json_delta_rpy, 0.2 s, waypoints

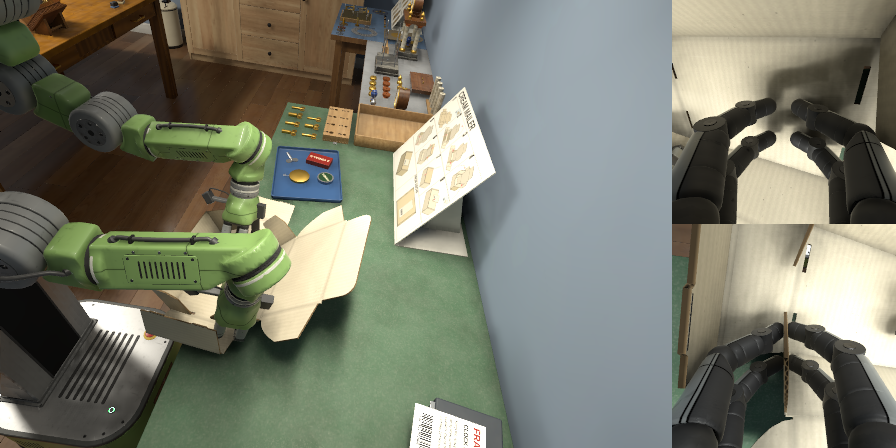R 553 -106 863, -27 15 -95, -10 98 18, 0, tips 18 -6 147, 18 9 147, -18 8 147, -18 -7 146. L 516 74 841, -4 -34 -94, 12 93 -34, 13, tips 18 14 146, 18 -15 147, -18 -15 147, -18 15 146. Base. Camera 716 -446 1495, 1 71 -70, 99 10 12

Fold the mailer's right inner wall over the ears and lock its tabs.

{"right": {"position": {"x": 1.0, "y": -0.2, "z": -0.7}, "rotation": {"roll": -0.2, "pitch": -0.2, "yaw": -0.3}, "thumb": {"thumb_x": 0.0, "thumb_y": 12.6, "thumb_z": -6.0}, "index": {"index_x": 0.0, "index_y": -17.9, "index_z": -8.0}, "middle": {"middle_x": 0.0, "middle_y": -19.7, "middle_z": -9.0}, "ring": {"ring_x": 0.0, "ring_y": 14.8, "ring_z": -6.9}}, "left": {"position": {"x": -1.1, "y": 0.2, "z": -9.6}, "rotation": {"roll": -0.2, "pitch": 0.3, "yaw": -0.2}, "grip": 0.22, "thumb": {"thumb_x": -0.8, "thumb_y": 14.5, "thumb_z": 4.1}, "index": {"index_x": 0.0, "index_y": -0.3, "index_z": 0.1}, "middle": {"middle_x": 0.0, "middle_y": -0.7, "middle_z": 0.2}, "ring": {"ring_x": 0.0, "ring_y": 9.0, "ring_z": 3.0}}, "base": {"forward": 0.0, "left": -0.1, "turn_left": 0.0}}
